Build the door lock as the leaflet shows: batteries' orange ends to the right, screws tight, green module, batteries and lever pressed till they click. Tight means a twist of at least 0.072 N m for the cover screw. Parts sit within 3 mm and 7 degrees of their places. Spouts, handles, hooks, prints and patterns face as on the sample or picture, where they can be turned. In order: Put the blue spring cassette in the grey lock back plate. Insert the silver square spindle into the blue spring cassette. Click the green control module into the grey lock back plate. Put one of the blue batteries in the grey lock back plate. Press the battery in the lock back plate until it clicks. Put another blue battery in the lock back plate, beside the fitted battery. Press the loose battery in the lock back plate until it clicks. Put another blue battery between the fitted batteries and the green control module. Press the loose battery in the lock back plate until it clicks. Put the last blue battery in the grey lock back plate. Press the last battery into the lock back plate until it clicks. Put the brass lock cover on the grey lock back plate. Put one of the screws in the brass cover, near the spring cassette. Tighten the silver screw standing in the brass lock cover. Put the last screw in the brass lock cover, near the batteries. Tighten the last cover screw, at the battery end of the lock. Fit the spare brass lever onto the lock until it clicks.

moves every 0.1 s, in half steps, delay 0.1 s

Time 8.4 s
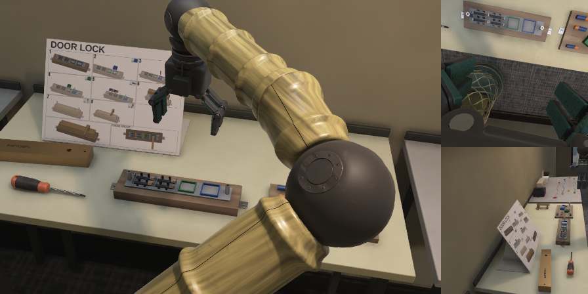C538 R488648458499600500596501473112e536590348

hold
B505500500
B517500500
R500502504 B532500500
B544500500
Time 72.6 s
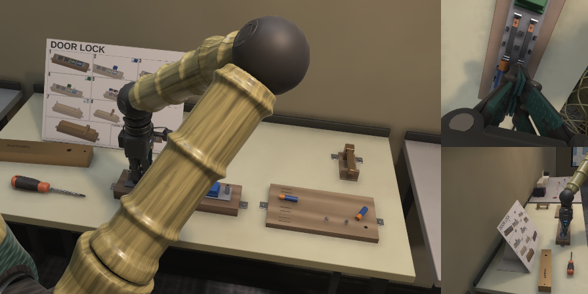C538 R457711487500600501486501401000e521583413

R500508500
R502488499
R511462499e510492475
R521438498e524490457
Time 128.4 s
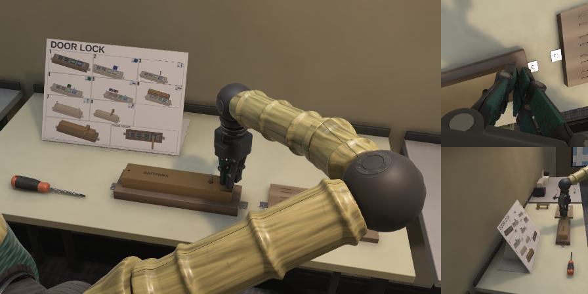C538 R515707483501600501568500427008e562616378

R505500491500600500500e488474497
R502500490500600500500e487472495
R501500488500602500500e484470499
R499500489500604500500e483468497
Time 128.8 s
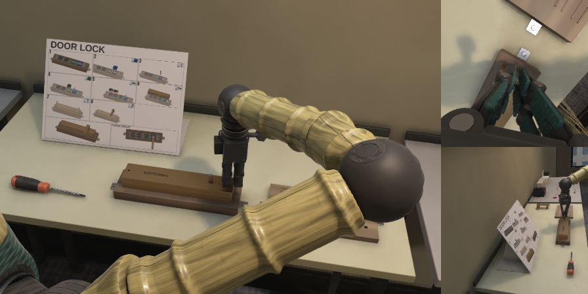C538 R515707482501600500498500400008e559610377

R497498488500602500500e480468501
R496498491500588500500e480470501
R496498493500566500510e485476501
R497498495499536498508e491486500
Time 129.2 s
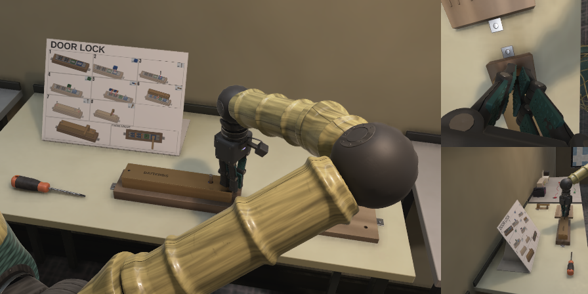C538 R515707480501600499434500425008e555603377

hold
R501496497
hold
hold
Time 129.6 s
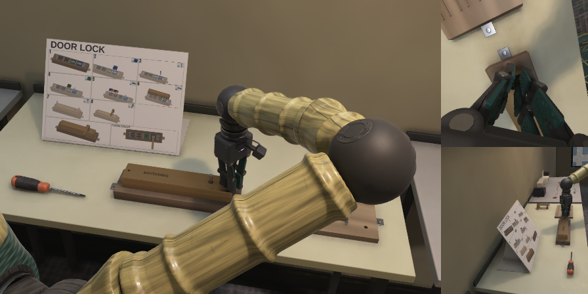C538 R515706479501600499426500433016e554602377

hold
hold
hold
R501500502500472500500
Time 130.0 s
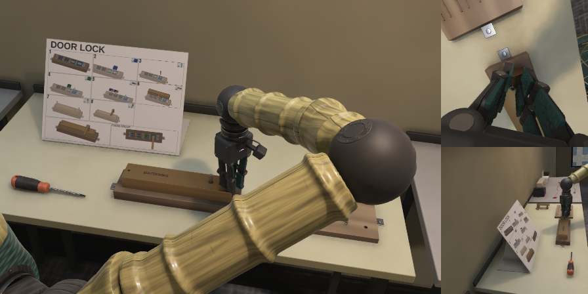C538 R515706479501600498427500432016e554601377

R503500505500440500500e515522499
R504502507500418500500
R503502510500404500500e520534499
R500500509500400500500e520536499
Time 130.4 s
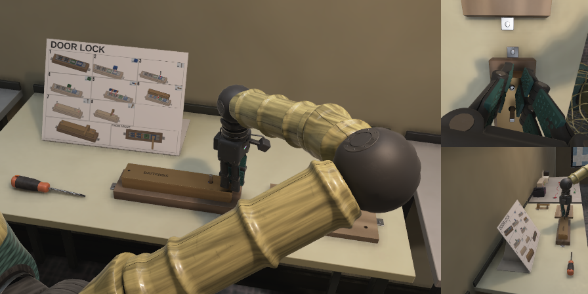C538 R515707481502600500467500406016e557605377

R498498510500398500500e517532503
R498498510499398498500e515528504
R495500509499398498500e512528505
R493500508498398501500e512526505
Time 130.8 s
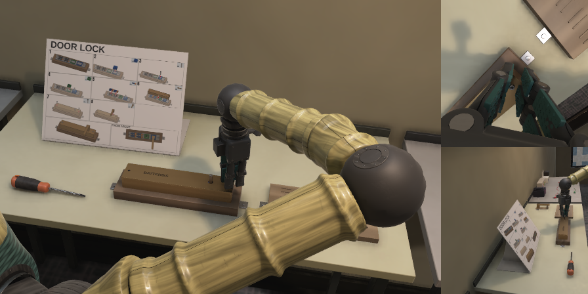C538 R515707483502600501543500410016e560612377

R492500506498398501500e511524504
R490500507500398500500e509522505
R489500505500398500500e509522505
R490500503500402500500e510520502
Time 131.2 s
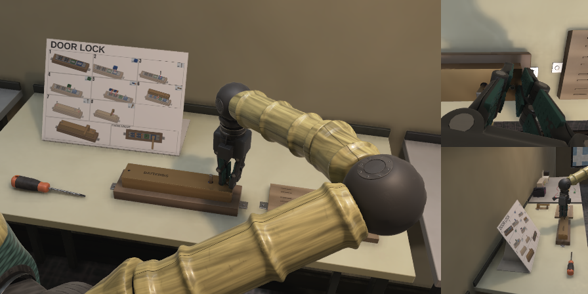C538 R514707484500600501594500466016e563618378

R491500500500414500500e507518501
R493500499500430500484e504512500
R495500498500460500500
R497498499500492500500
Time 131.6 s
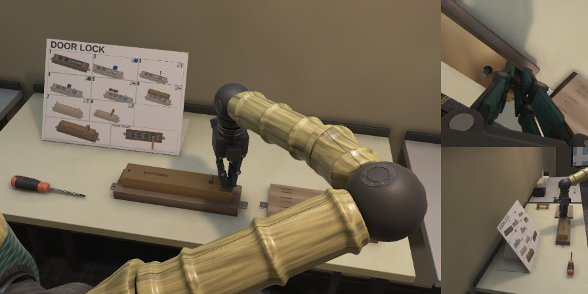C538 R512707484499600502597500525008e564621378

R500498500500528500500
R504498500500558500500e497492499
R506498499500580500500
R508498498500596500500e492482497
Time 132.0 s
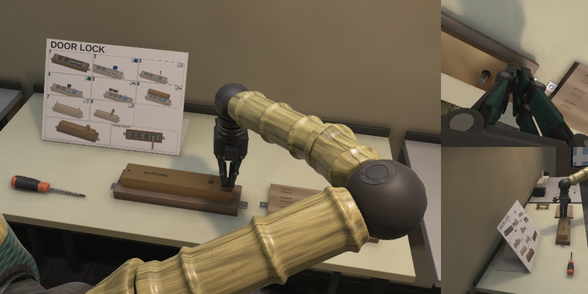C538 R513707484500600502600500497007e564620378

R509498496500602500500e492482497
R508498494502602499500e491480495
R507498492502600499500e489476496
R505498491500600500500e489476496
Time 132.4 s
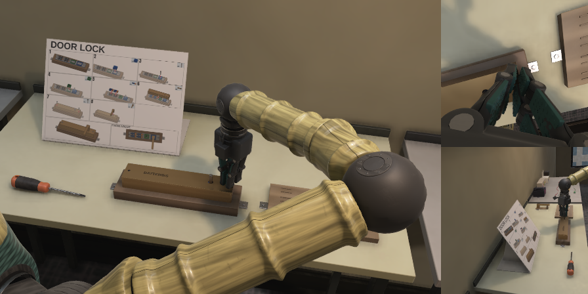C538 R515707483501600501569500428007e562616378

R505498491500602500500e488474497
R502498490500602500500e487472495
R501498488500602500500e486472498
R499498489500602500500e483470497
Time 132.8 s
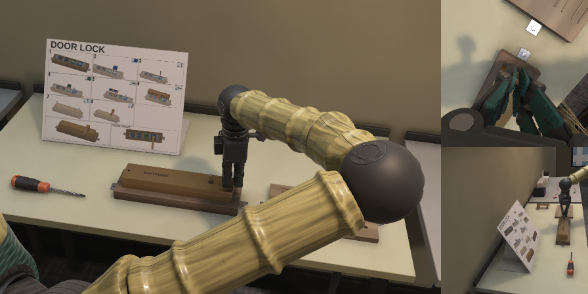C538 R515707482502600500498500400007e560610377

R497498490500598500500e481468498
R496498491500586500500e482470500
R496498493500570500510e485474501
R497500495500540500509e491486500
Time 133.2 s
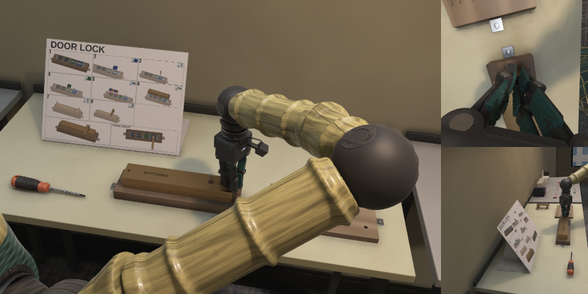C538 R515707480501600499435500424007e556604377

hold
hold
hold
hold
hold
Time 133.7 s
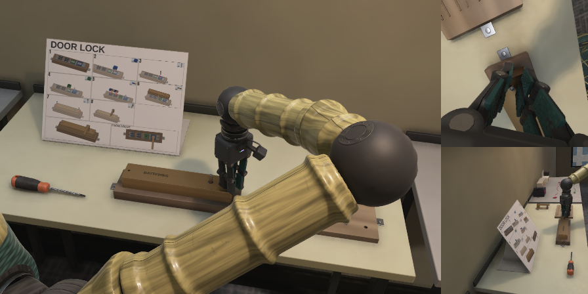C538 R515707479501600499427500432016e555602377

R501500502500472500500
R503498505499440498500e513520498
R504498507499418498500
R503498510500404500500e520532499
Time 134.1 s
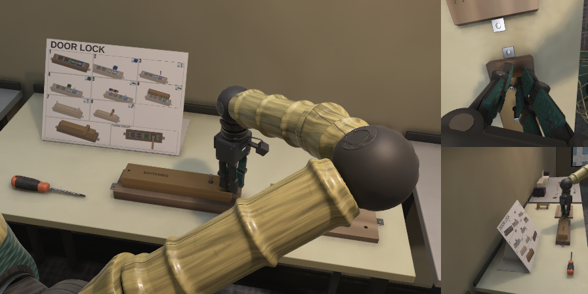C538 R515707480502600499450500413016e556604377

R501498511500398500500e522536500
R501500511500398500500e517532503
R498500510498398501500e514528502
R494498510500398500500e512528505
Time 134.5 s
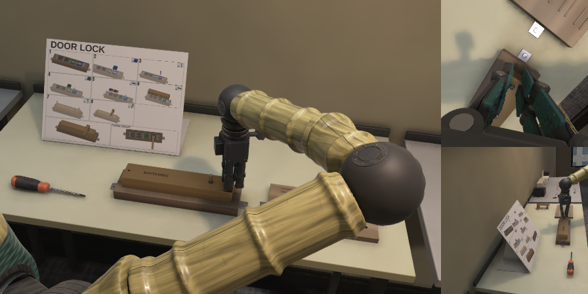C538 R516707482501600500525500403016e560611377

R493500508499398498500e512526505
R492500506499396498500e511524504
R489500505500398500500e510522502
R488500503500398500500e510520502
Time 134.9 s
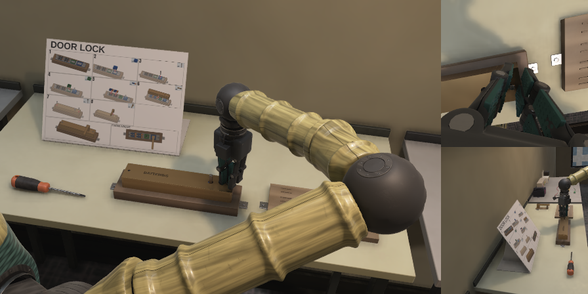C538 R514707484501600501586500450016e562617378

R490500503500400500500e508520503
R492500502500412500500e507518501
R493500499500430500484e505514502
R495500498500462500500
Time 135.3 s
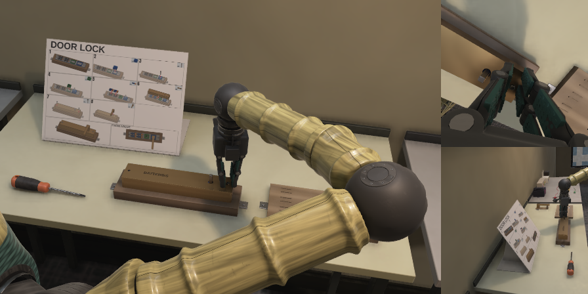C538 R512707484500600502598500517016e564621378

R497500499500494500500
R501500502500528500500
R504500500500556500500e496490500
R507500501500580500500
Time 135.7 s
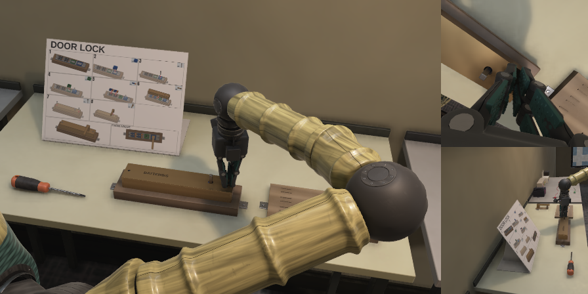C538 R512707484500600502599500513007e564621378

R508500498500596500500e491482500
R509500496500602500500e494484496
R508500494500602500500e493482495
R507500492500602500500e489478496
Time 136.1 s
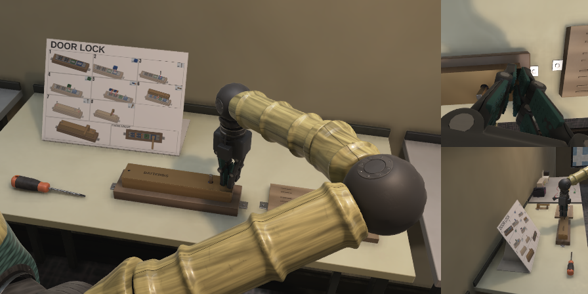C538 R514707484501600501583500444007e563618378

R505500493500602500500e490476494
R505500491500602500500e489474496
R502500490500602500500e487472495
R501500488500602500500e485472496
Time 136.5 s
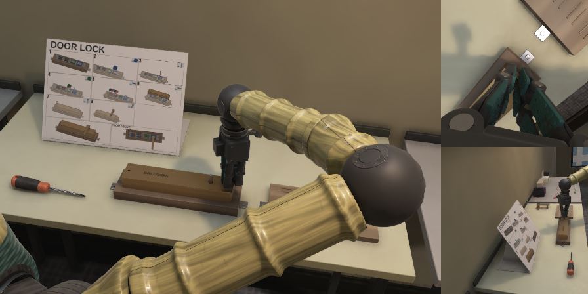C538 R515707482501600500519500402007e561612377

R499500489500602500500e485470496
R497500488500600500500e482468500
R496498491500588500500e482472500
R496500493500570500510e485476501
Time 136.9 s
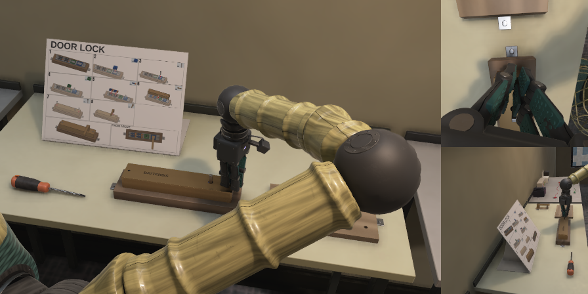C538 R515707480501600499446500416007e557606377

R497500495499540498508e492486502
hold
hold
R500502500
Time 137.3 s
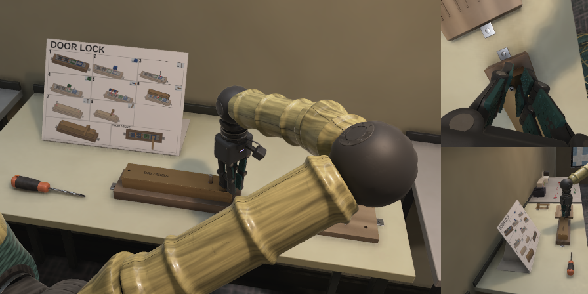C538 R515707479501600498426500432016e555603377

hold
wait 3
R501500502500470500500
R503498505500440500500e513520498
R504498507500418500500
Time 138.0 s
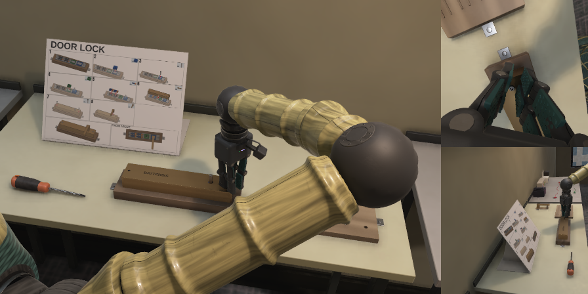C538 R515707479501600499433500426016e556603377

R503498510500402500500e518532500
R501498511499396498500e519534502
R501498511499396498500e517532503
R496500511500398500500e513528505
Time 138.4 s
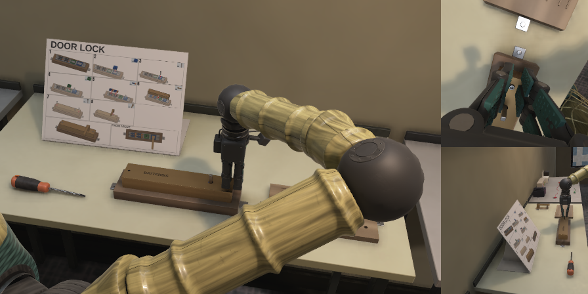C538 R516707481502600500497500400016e559610377

R494500510500398500500e512526503
R493500508500396500500e511524504
R492498506500396500500e510522502
R491500504499396498500e509522505
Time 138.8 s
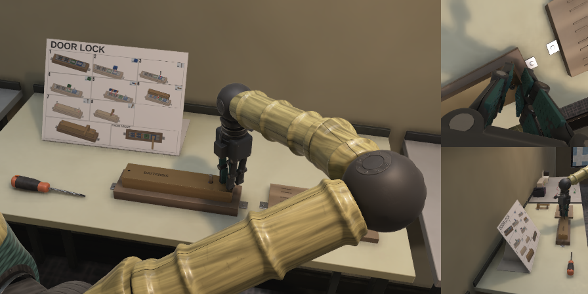C538 R515707483501600501569500427016e562616377

R489500505499398498500e509522505
R488500503498400501500e509520505
R491500500498412501500e509518500
R492500497500430500484e506514499
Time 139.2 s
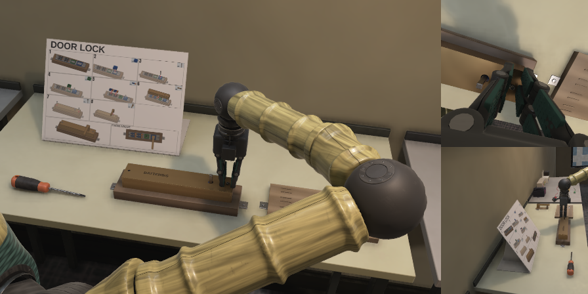C538 R513707485500600502600500497016e564620378

R495500498500460500500
R498500501500492500500
R501500502500528500500
R504500503500558500500
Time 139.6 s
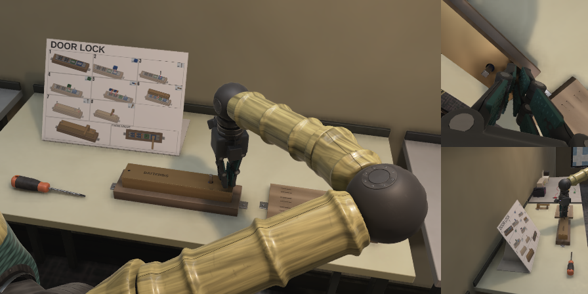C538 R512707484499600502596500529008e565622378

R507500501500582500500e495488498
R508500498502596499500
R510500497502602499500e493482495
R509500496502604499500e493482495
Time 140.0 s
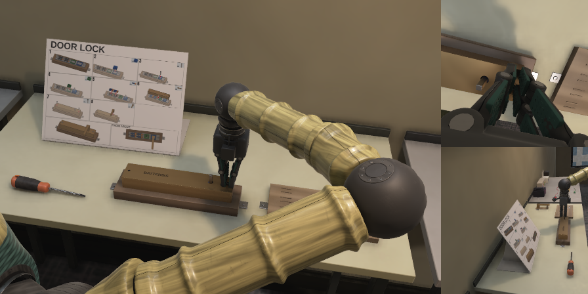C538 R513707484500600501596500472008e563619378

R508500494500604500500e491478495
R507500492500602500500e489476496
R505500491500602500500e489474496
R504500489502602499500e487474495
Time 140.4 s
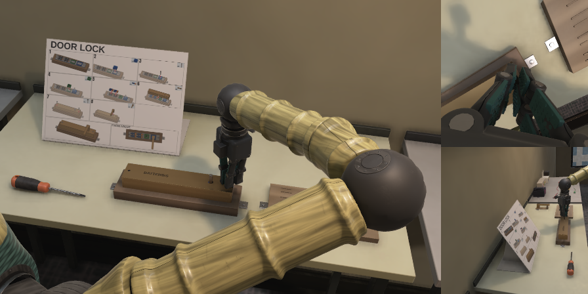C538 R515707483501600501547500412008e561614377

R501500488502604499500e487472495
R499500489500604500500e484470499
R497500490500600500500e482468500
R497500490500588500500e482472500
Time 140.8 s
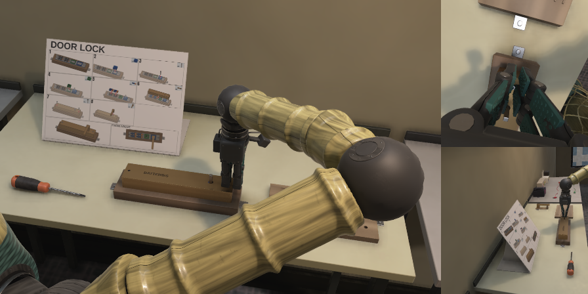C538 R515707481501600500470500404008e558608377

R496498493500570500510e485476501
R497498495500540500508
hold
R499498498
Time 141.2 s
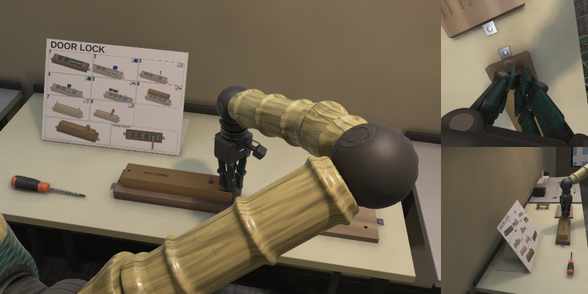C538 R515707479501600499427500432016e555603376

hold
hold
hold
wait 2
R501500502499472498500
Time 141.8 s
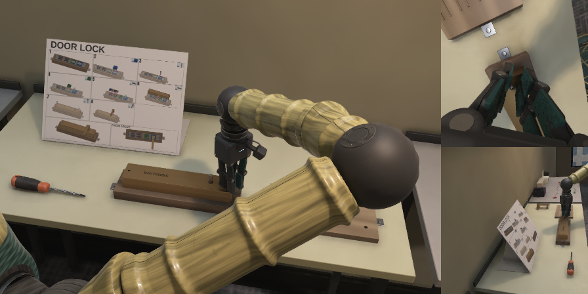C538 R515706479501600499427500432016e555603376

R503500505499440498500e513522500
R504500507498416501500
R504500509498402501500e520534499
R501500511500396500500e519534502
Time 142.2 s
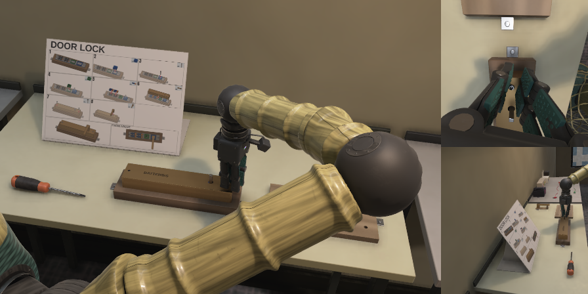C538 R515707480501600499468500405016e557607376

R499500512500396500500e517530503
R496500511500396500500e513528505
R495498509499396498500e511526504
R493498508499396498500e511524504
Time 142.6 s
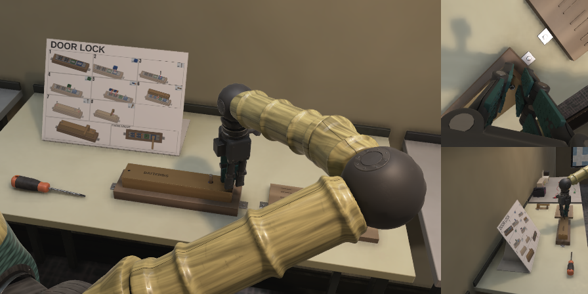C538 R515707483501600501546500411016e561613377

R490498507500396500500e511522504
R489500505500396500500e509522505
R490502503500396500500e508522503
R490502503498398501500e510522502
